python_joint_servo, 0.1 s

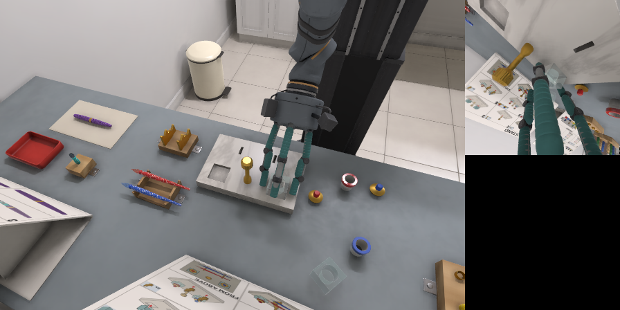R joints 67 -73 94 116 31 -91 120, 531 -117 57, 72 2 -70, -70 -1 -72, 65. Torso joints 978. Camera 828 -68 571, -54 -27 -80, -37 93 -6
arm.servo_j([1.161, -1.277, 1.638, 2.032, 0.537, -1.582, 2.092])
arm.gripper.move(0.065)
torso.move(0.978)

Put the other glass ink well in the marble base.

arm.servo_j([1.169, -1.292, 1.629, 2.053, 0.549, -1.597, 2.103])
